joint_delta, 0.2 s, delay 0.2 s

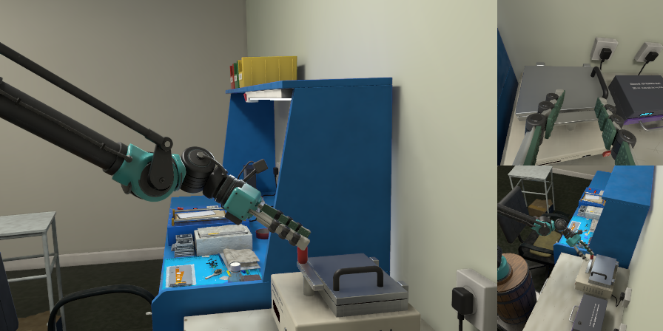R joints -41 5 123 -47 52 60, 778 258 230, 84 -4 -54, -4 -100 1, 49. Camera 795 -655 517, -13 98 -15, 99 12 -3

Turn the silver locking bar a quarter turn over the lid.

R419589501441675653500
